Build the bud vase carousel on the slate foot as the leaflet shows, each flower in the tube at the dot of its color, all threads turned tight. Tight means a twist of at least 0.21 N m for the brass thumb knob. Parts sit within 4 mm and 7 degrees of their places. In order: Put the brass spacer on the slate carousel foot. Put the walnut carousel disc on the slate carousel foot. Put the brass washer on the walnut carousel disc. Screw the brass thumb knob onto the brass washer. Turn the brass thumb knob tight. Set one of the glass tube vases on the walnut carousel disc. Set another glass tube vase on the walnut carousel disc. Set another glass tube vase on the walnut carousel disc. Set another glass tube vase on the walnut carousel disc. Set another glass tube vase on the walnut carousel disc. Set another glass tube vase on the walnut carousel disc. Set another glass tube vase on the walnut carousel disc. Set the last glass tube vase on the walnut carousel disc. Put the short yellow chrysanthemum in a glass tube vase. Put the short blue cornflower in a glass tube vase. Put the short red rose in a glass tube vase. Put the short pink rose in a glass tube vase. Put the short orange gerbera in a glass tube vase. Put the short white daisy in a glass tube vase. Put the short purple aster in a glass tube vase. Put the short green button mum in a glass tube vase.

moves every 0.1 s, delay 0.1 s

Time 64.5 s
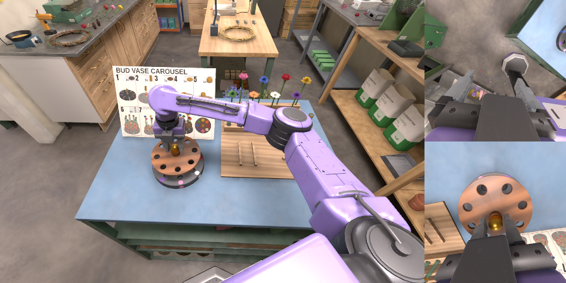C550 R466634355500600499400500492040e547585333 L364553264500600500592500538094e444510244 E477550

R500500500501425501500
R500501499501425501500e496519496
R500500500501425501500
R500500500501432500500e496517495
R501500500500446500500
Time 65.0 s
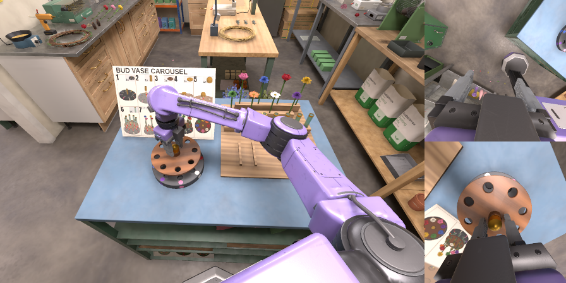C550 R466634355499600500454499411040e546592332 L364553264500600500592500538094e444510244 E477550

R501500500500463500500
R500500500500479500500
hold
hold
R500500500500499500485
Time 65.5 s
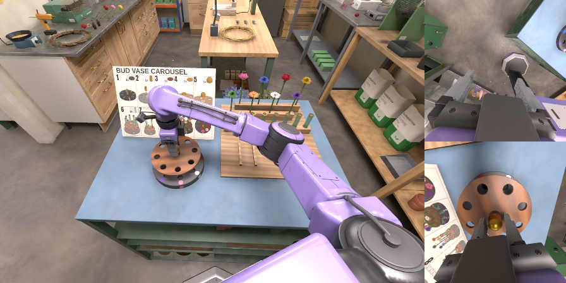C550 R466634355500600500504500400040e545595331 L364553264500600500592500538094e444510244 E477550

hold
hold
hold
R500500499500512500500
R500500499500532500500e502494502
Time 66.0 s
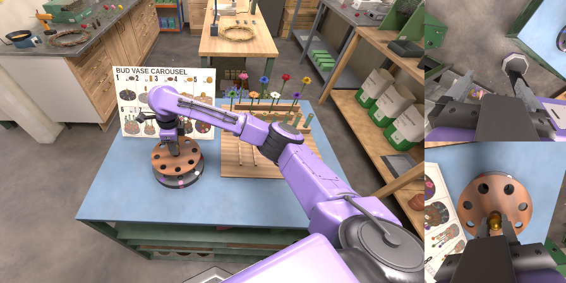C550 R466634355500600500505500400029e545595330 L364553264500600500592500538094e445510244 E477550

R500500499500552500500
R500500499499564499500e503488503
R500500499499569499500
R500500499499571499500e503486503
R500500499499571500500
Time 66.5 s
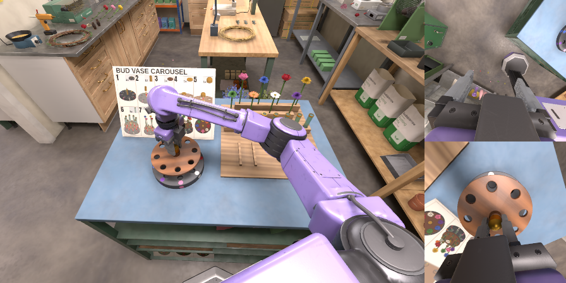C550 R466634355500600500445500416029e546591332 L364553264500600500592500538094e444510244 E477550

R500500499499571500500e503486503
R500500499499572499500
R500500499499572499500e502485502
R500500499499572499500
R500500499500572499500e500484502
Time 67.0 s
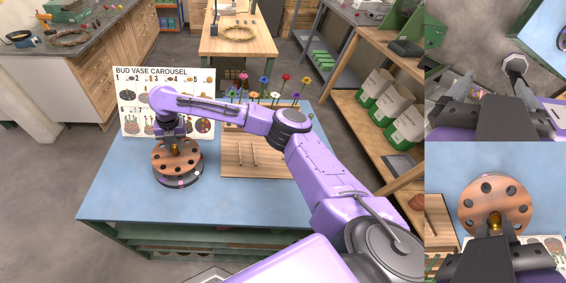C550 R466634355499600499400499497029e547585333 L364553264500600500592500538094e444510244 E477550

R500500499500571499500
R500500499499571499500e500483501
R500499499499571499500e499483501
R500499499499572499500
R500499499499572499500e498484500
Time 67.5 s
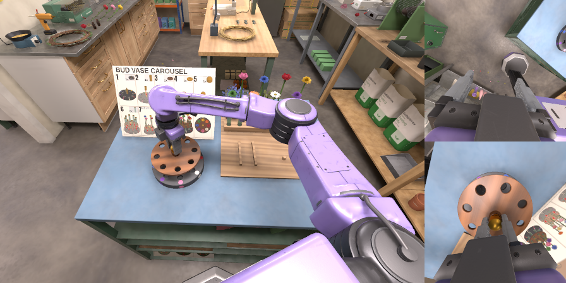C550 R466634355499600500441500581029e547578333 L364552264500600500592500538094e444510244 E477550

R500499499499572499500
R500499499499572500500e500483499
R500499499499572500500e500484499
R500499499499572500500
R500499500499571500500e498482498
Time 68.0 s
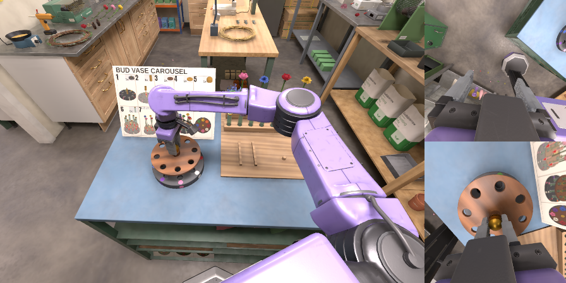C550 R466634355500600500534500594029e547571333 L364553264500600500592500538094e444510244 E477550

R500499500499571500500e497483498
R500499500499571500500
R500499500499572500500e496482497
R500499500499572500500
R500499500499572499500e495481495
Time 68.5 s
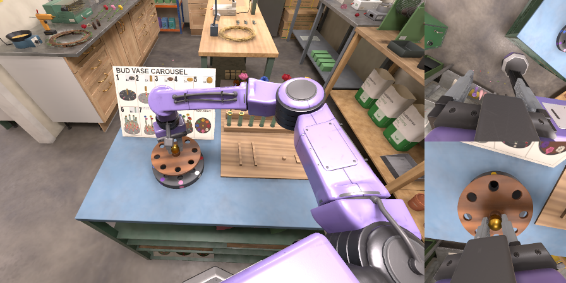C550 R466634355499600500597501526029e546564332 L364553264500600500592500538094e444510244 E477550

R500499500500572499500
R500499500500565499500e495484495
R500499500500552499500
R500499500500536500500
hold
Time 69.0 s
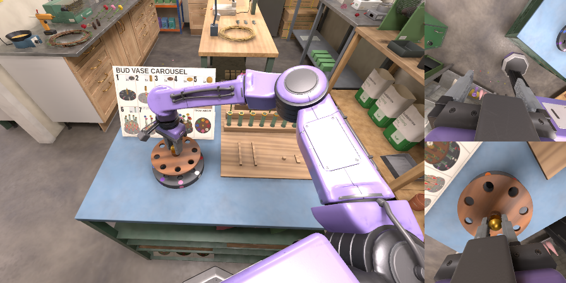C550 R466634355500600500580500440029e543557331 L364553264500600500592500538094e444510244 E477550

hold
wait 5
R500498500
hold
hold
R500498500500501500511
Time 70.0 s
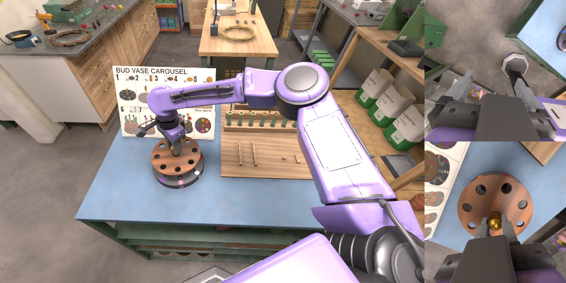C550 R466634355499600500568500427029e543556330 L364553264500600500592500538094e444510244 E477550

hold
hold
hold
R500500500500488500500
R500500500500467500500e504509503
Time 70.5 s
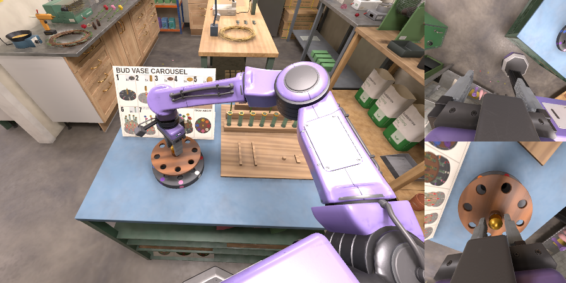C550 R466634355499600500568500427040e543556330 L364553264500600500592500538094e444510244 E477550

R500500500500448500500e506516505
R501500500500436500500
R501500500500432500500e507520505
R501500500501430500500
R500500500501429501500e505522505
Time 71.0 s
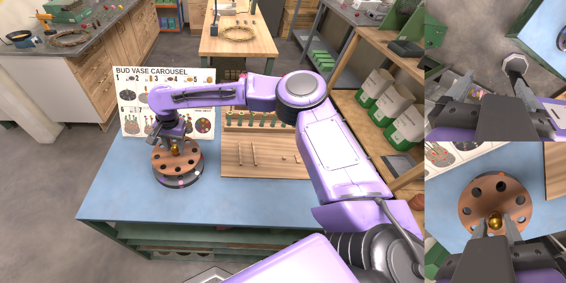C550 R466634355500600499599500490040e545561332 L364553264500600500592500538094e444510244 E477550

R500500499501428501500
R500500500500428500500e504521503
R500500500501428500500
R500501500500429500500e501520502
R500500500501429500500
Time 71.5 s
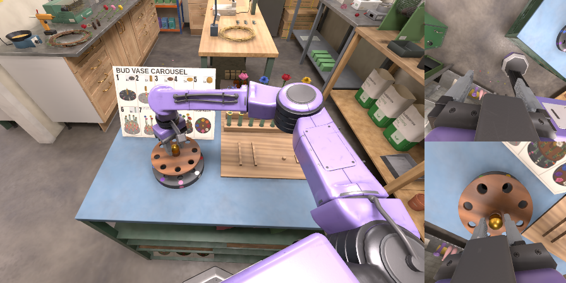C550 R466634355499600500565501576040e546568333 L364553264500600500592500538094e444510244 E477550

R500500500500429500500e501519501
R500500500501429501500
R501501500500429501500e502518500
R501500500501428501500
R500500500501428500500e501518499
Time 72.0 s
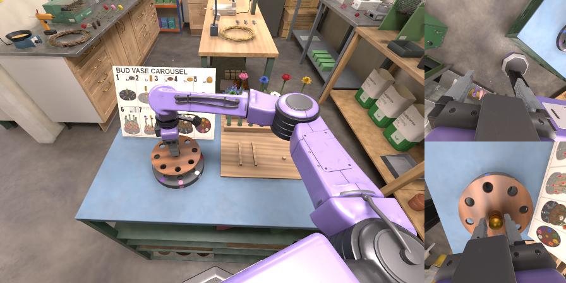C550 R466634355499600499474501597040e547575333 L364553264500600500592500538094e445510244 E477550

R500500499501428500500
R500500499501429500500e498519499
R500500500500429501500
R500500500500429501500e500519498
R500500500500428501500
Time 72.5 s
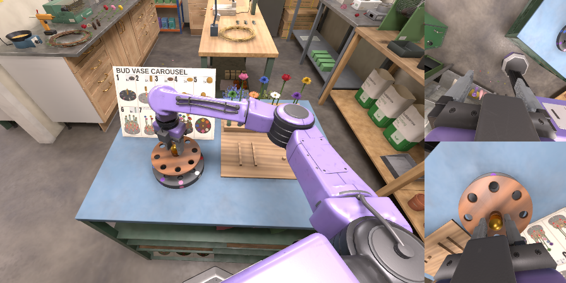C550 R466634355500600499406500533040e547582333 L364553264500600500592500538094e445510244 E477550

R500500500501428501500e498516498
R500500500501428501500e498518497
R500501500501429500500
R500500500501429500500e497517496
R500500500501429500500
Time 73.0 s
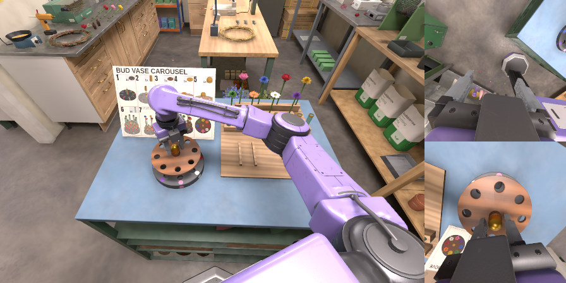C550 R466634355500600500419500441040e546588332 L364553264500600500592500538094e444510244 E477550

R500500499500428501500e497516496
R500500500500435501500
R500500500500448501500e497514496
R500500500500464500500
hold
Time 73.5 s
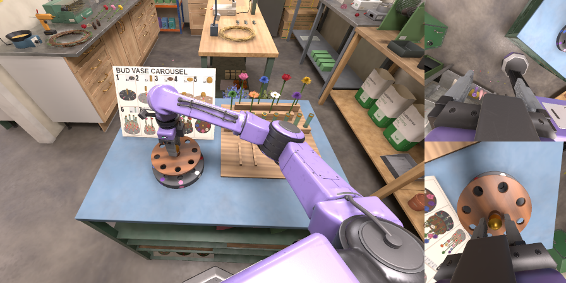C550 R466634355500600499492499400040e545594331 L364553264500600500592500538094e444510244 E477550

R500500500500491500500
hold
R501500500500499500485
hold
hold
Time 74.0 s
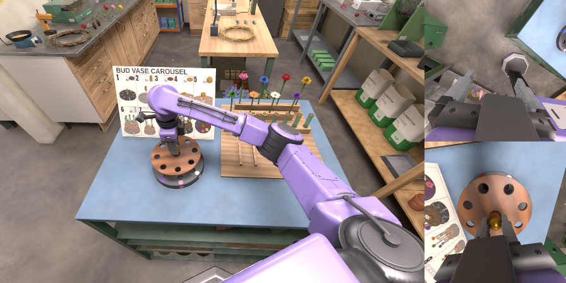C550 R466634355500600499505499400029e544595330 L364553264500600500592500538094e445510244 E477550

hold
R500500499500512500500
R500500499500532500500e503493502
R500500499500552500500
R500500499500564499500e504488503
R500500499500569499500
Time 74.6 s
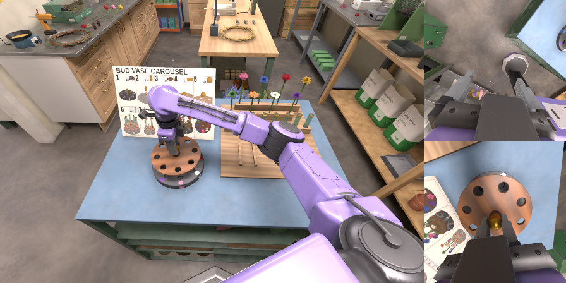C550 R466634355499600500479500402029e545594331 L364553264500600500592500538094e444510244 E477550

R500500499499571499500e504486503
R500500499499572499500
R500500499499572499500e503483503
R500500499499572499500
R500500499500571499500e502485502
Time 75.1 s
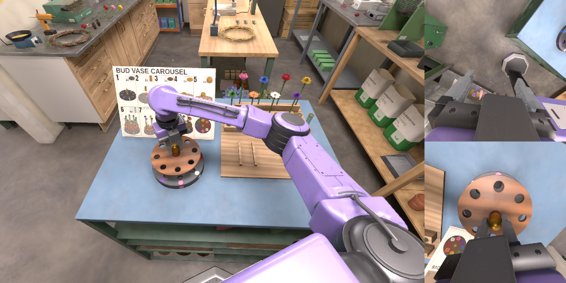C550 R466634355500600500408499460029e546587332 L364553264500600500592500538094e444510244 E477550

R500500499500571499500
R500500499500572499500e500484502
R500500499499572499500
R500499499499572499500e499484501
R500499499499572499500
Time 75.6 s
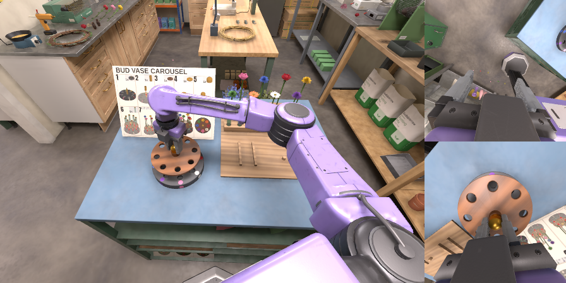C550 R466633355499600500415499553029e547580333 L364552264500600500592500538094e444510244 E477550

R500499499499572499500e500485500
R500499499499571500500
R500499499499571500500e499485500
R500499499499571500500
R500499500499572499500e497484499
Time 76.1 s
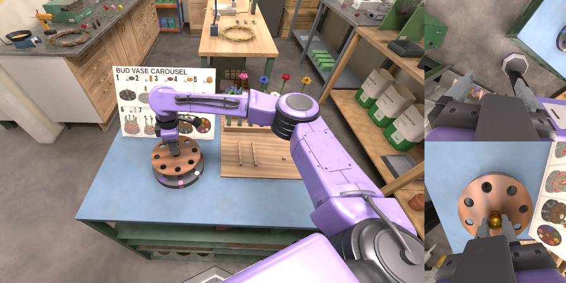C550 R466634355499600500495500600029e547574333 L364553264500600500592500538094e444510244 E477550

R500499500499572499500
R500499500499572499500e497483498
R500499500500572500500
R500499500500572500500e498481497
R500499500500572500500
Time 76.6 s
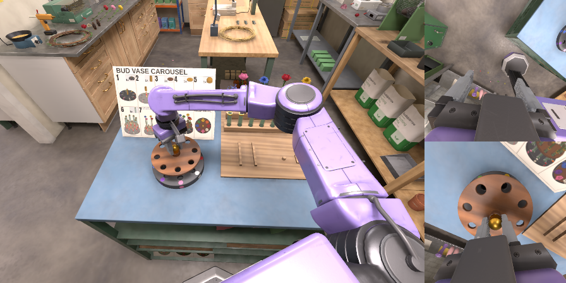C550 R466634355500600500580500560029e546568333 L364553264500600500592500538094e445510244 E477550

R500499500499571500500e497481496
R500499500499571500500e495482496
R500499500499571499500
R500499500500565499500e494483495
R500499500500553499500
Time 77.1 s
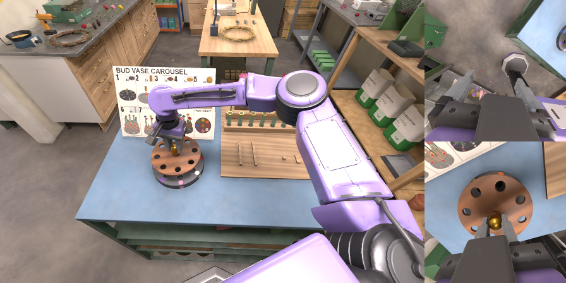C550 R466634355499600499595501469029e544560331 L364553264500600500592500538094e444510244 E477550

R500499500500536500500
R500499500500520500500
hold
hold
hold
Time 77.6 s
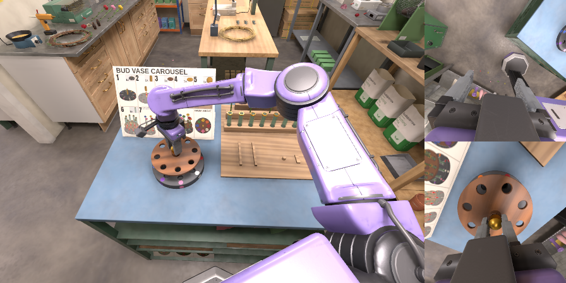C550 R466634355499600500569500427029e543556330 L364553264500600500592500538094e445510244 E477550

hold
R500499500500501500511
hold
hold
hold
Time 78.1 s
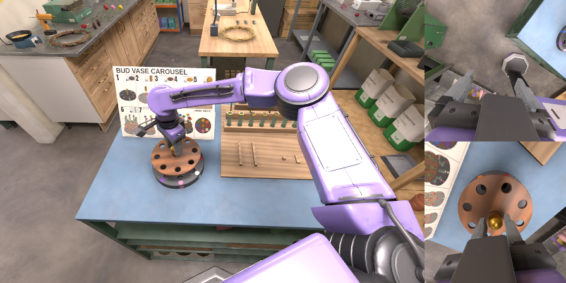C550 R466634355499600500568500426040e543556330 L364553264500600500592500538094e445510244 E477550

R500500500500496500500
R500500500500478500500e503507502
R500500500500457500500
R501500500500441500500e506517505
R501500500500433500500e507519505
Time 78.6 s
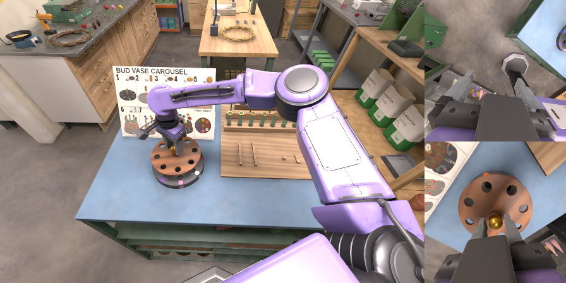C550 R466634355500600500585500447040e543557331 L364553264500600500592500538094e445510244 E477550

R501500500501430500500e507520505
R500500500501429500500
R500500500501429500500e504520504
R500500500500429501500
R500500500500429501500e506521503
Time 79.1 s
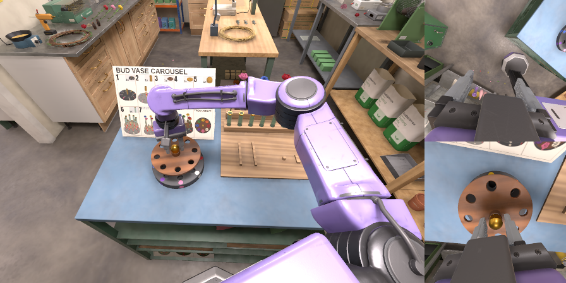C550 R466634355500600500593500537040e545564332 L364553264500600500592500538094e444510244 E477550

R500500500500429501500
R500500500501428500500e501521502
R501500500501428500500
R501500500501428500500
R500500500501429501500e502517501
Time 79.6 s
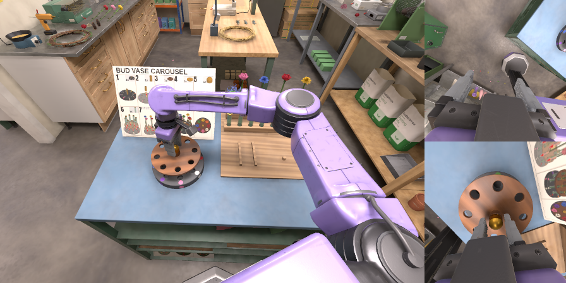C550 R466634355500600500522500598040e547572333 L364553264500600500592500538094e444510244 E477550

R500500500500429501500
R500500499500429501500e499520500
R500500500501429500500
R500501500501428500500e498518499
R500501500501428500500
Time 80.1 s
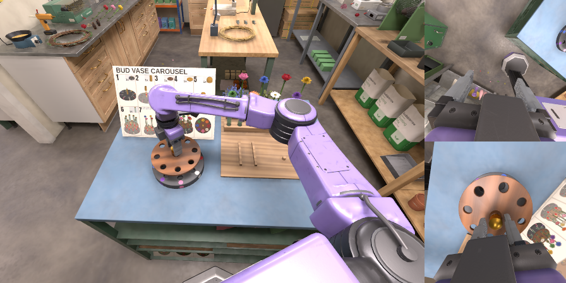C550 R466634355500600499432500573040e547579333 L364553264500600500592500538094e444510244 E477550

R500500500501428501500e498518499
R500499500500429501500
R500500500500429501500e499520497
R501500500501429501500
R500500500501428501500e497517497
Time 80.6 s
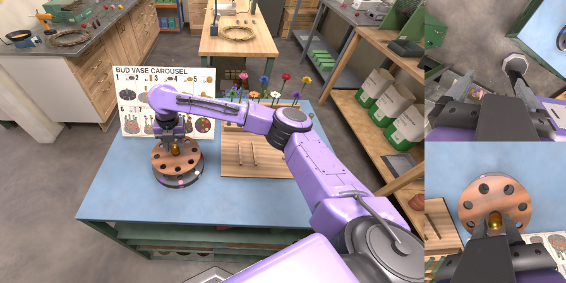C550 R466633355500600499401500485040e547585333 L364553264500600500592500538094e444510244 E477550

R500500499501428501500
R500500499501428500500e496517496
R500500499500429500500
R500500500500431500500e495517495
R500500501500442501500
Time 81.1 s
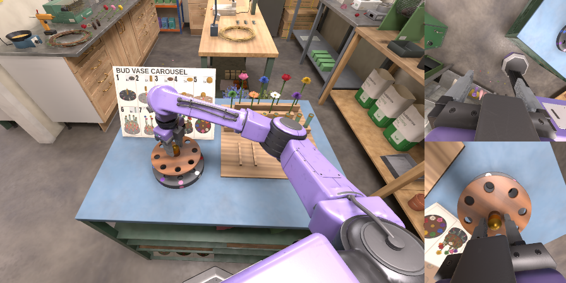C550 R466634354500600500456500410040e546592332 L364553264500600500592500538094e445510244 E477550

R500501500500455501500
R500500500500472501500
hold
hold
R500500500501498500485
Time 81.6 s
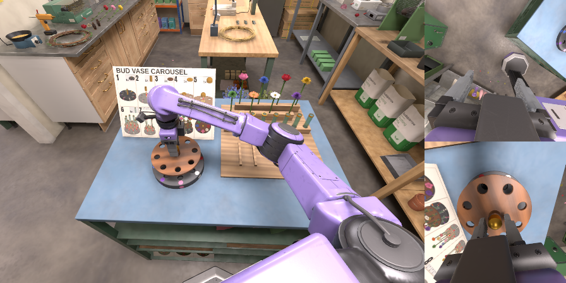C550 R466634355499600499504499400040e545595330 L364553264500600500592500538094e445510244 E477550

hold
hold
hold
R500500499500504500500
R500500499500522499500e501497501
R500500499499543499500
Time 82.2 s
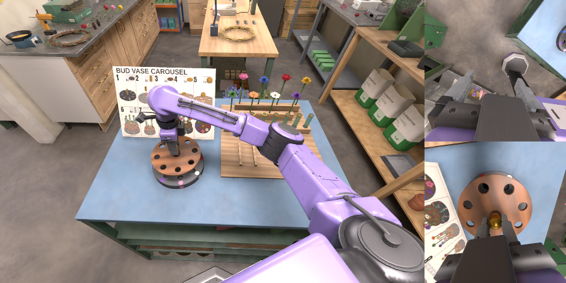C550 R466634355499600500505500400029e545595330 L364553264500600500592500538094e445510244 E477550

R500500499499559499500e503489503
R500500499499567500500
R500500499499570500500e505487503
R500500499499571500500
R500500499499572499500e503484503
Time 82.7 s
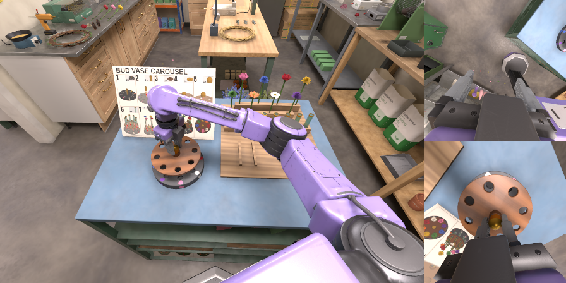C550 R466634355499600500438500422029e546591332 L364553264500600500592500538094e444510244 E477550

R500500499499572499500
R500500499499572499500e503485502
R500500499499571499500
R500500499499571499500e503485501
R500500499499571499500
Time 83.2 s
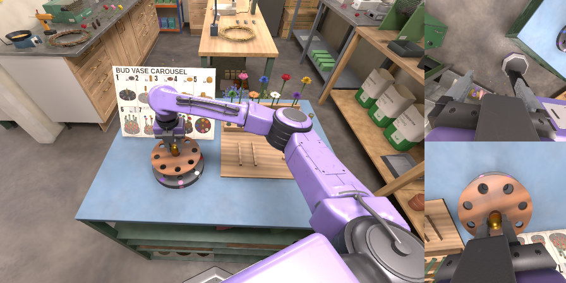C550 R466634355499600500400499507029e547584333 L364553264500600500592500538094e444510244 E477550

R500500499499572499500e502484501
R500500499499572499500
R500499499499572499500e499484501
R500499499499572499500
R500499499499572499500e498485500
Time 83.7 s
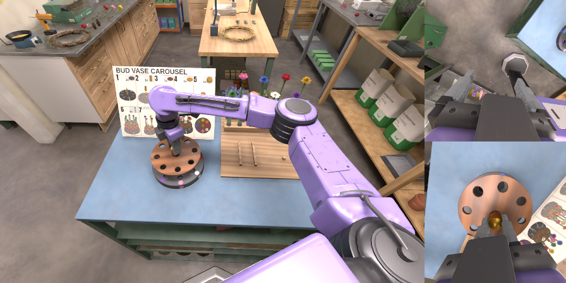C550 R466634355499600500449500586029e547578333 L364553264500600500592500538094e444510244 E477550

R500499499499572499500
R500499500499571499500e498484499
R500499500499571500500
R500499500499572500500e497483499
R500499500499572500500
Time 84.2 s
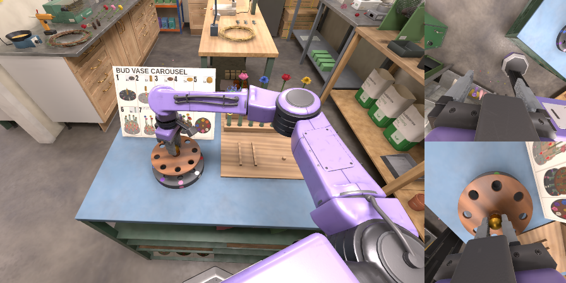C550 R466634355500600500542500591029e547571333 L364553264500600500592500538094e444510244 E477550

R500499500499572500500e497483498
R500499500500571500500
R500499500500571500500e495483497
R500499500500572499500
R500499500499572499500e494481495
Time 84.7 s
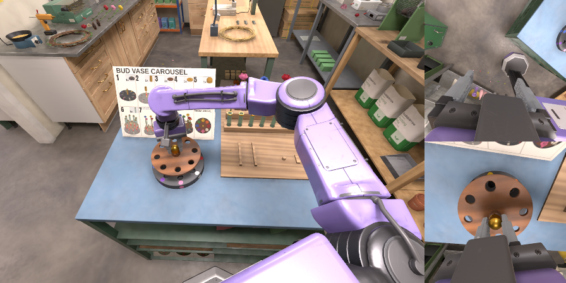C550 R466634355499600500599501517029e546564332 L364553264500600500592500538094e444510244 E477550

R500499500499570499500
R500499500500559500500e495485496
R500499500500545500500
R500499500500527500500
R500499500500514500500
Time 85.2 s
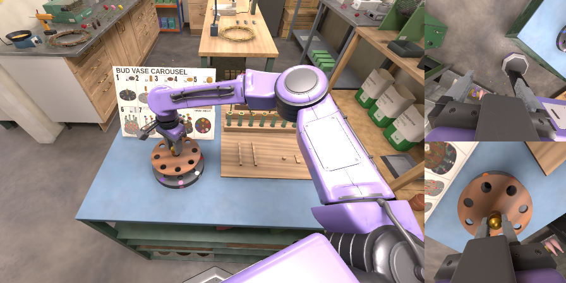C550 R466634355500600500576500436029e543557331 L364553264500600500592500538094e445510244 E477550

hold
hold
hold
hold
R500499500500500500511
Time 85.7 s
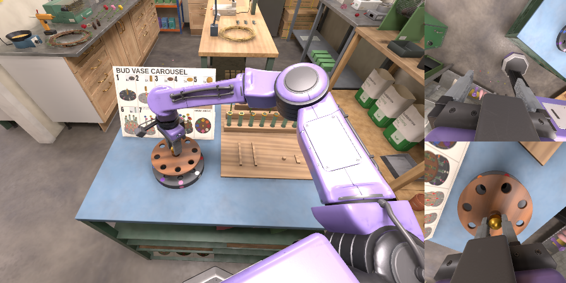C550 R466634355499600500568500427029e543556330 L364553264500600500592500538094e445510244 E477550

hold
R500499500500497500500
R500500500500479500500
R500500500500458500500e504513504
R501500500500441500500
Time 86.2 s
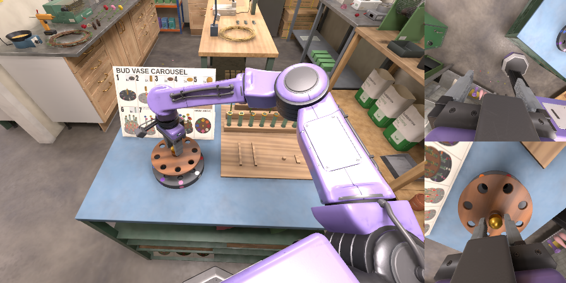C550 R466634355499600500575500434040e543556330 L364553264500600500592500538094e445510244 E477550

R501501500501433500500e507522506
R501500500501430500500
R500500500501429500500e507521504
R500500500500429500500
R500500500500429500500e504520503
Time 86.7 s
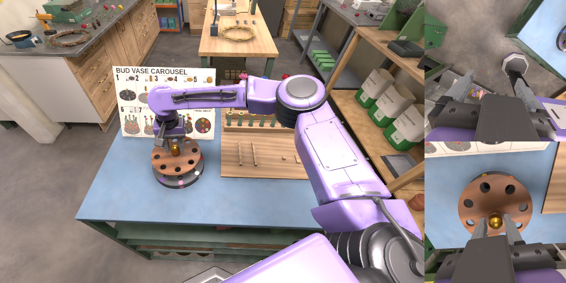C550 R466634355500600500598500519040e545563332 L364553264500600500592500538094e444510244 E477550

R500500500500428501500
R500500500500428501500e505519502
R500500500501428501500
R501500500501429500500e503518501
R501500500501429500500
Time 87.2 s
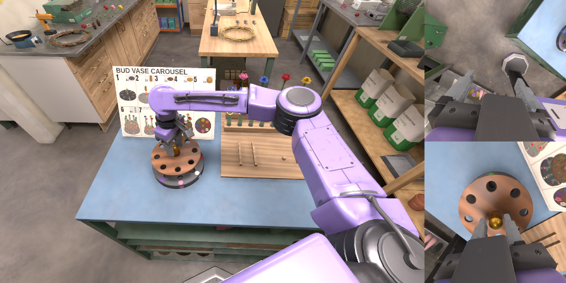C550 R466634355499600499540501592040e547571333 L364553264500600500592500538094e444510244 E477550

R500500500501429500500e501519501
R500500500500428500500
R500500500500428501500e499519500
R500500500500428501500
R500501500501429501500e500519499
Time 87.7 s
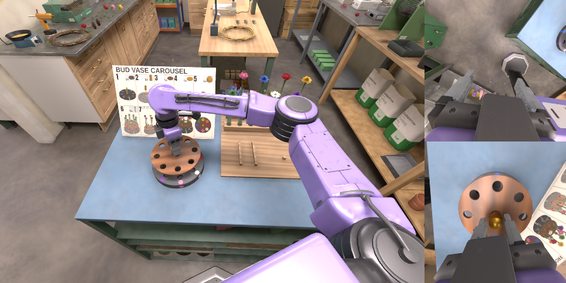C550 R466633355500600499447500585040e547577333 L364552264500600500592500538094e444510244 E477550

R501501500501429501500
R500500499501429501500e500519498
R500500500501429500500
R500500500501428500500e496516498
R500500500501428500500
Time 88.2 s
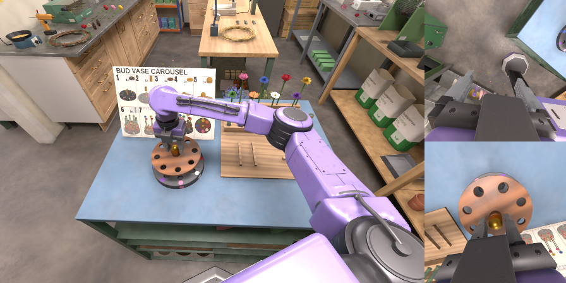C550 R466634355500600500400500505040e547584333 L364553264500600500592500538094e445510244 E477550

R500500500500428501500e497518497
R500500500500429501500
R500500499500429501500e497519496
R500500499501429501500
R500500500501430501500e496516496
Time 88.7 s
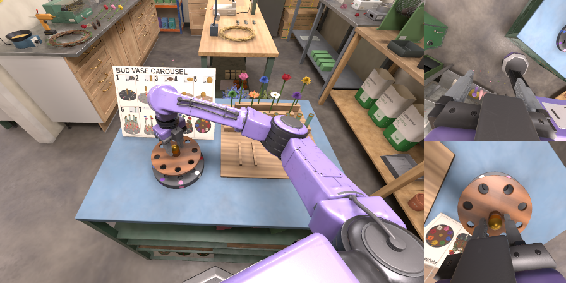C550 R466634355500600499440499420040e546590332 L364553264500600500592500538094e444510244 E477550

R500500500501441500500
R500500500500455500500
R500500500500473500500
R500500500500486500500
hold
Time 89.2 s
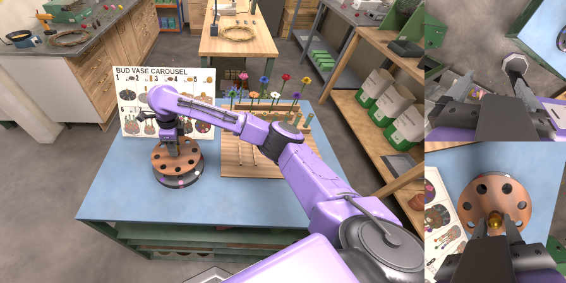C550 R466634355500600500502500400040e545595331 L364553264500600500592500538094e445510244 E477550

R500500500500498500485
hold
R500500499
hold
R500500499500504500500e500503499
R500500499500522500500e501500500
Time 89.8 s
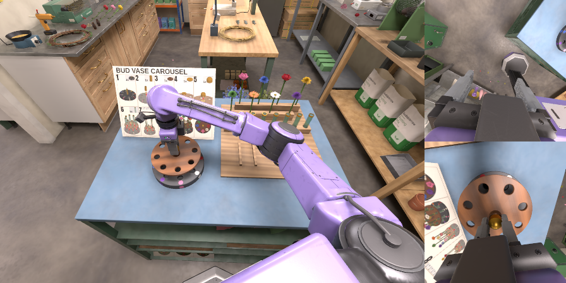C550 R466634355500600500505500400030e545595331 L364553264500600500592500538094e444510244 E477550

R500500499499542500500
R500500499499559500500e505489503
R500500499499567500500
R500500499499570499500e503484504
R500500499499571499500
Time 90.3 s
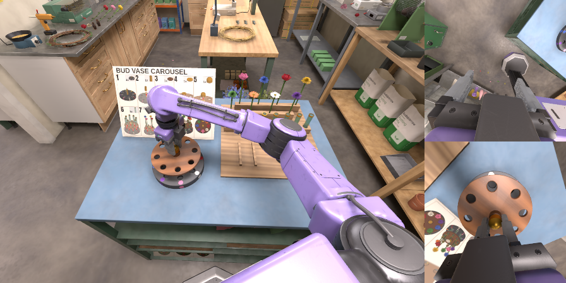C550 R466634355499600500446500416030e545592331 L364553264500600500592500538094e444510244 E477550

R500500499499572499500e503484503
R500500499499572500500
R500500499499572500500e501485503
R500500499499572500500
R500500499499572500500e501485502
